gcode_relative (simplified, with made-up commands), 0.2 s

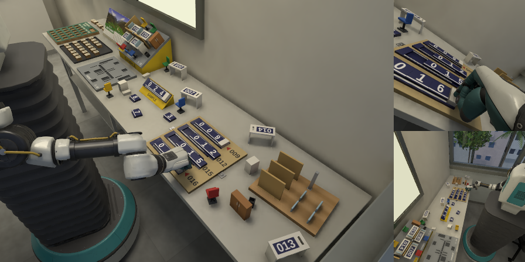R 487 -352 40, 31 18 -94, 91 25 34, 0, tips 21 44 81, 18 47 124, 6 43 74, -10 40 66, -22 39 59. Base. Camera 327 -931 754, 26 69 -68, 93 -37 -1

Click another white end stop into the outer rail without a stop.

G91 G1 X-0.5 Y-0.4 Z-8.0
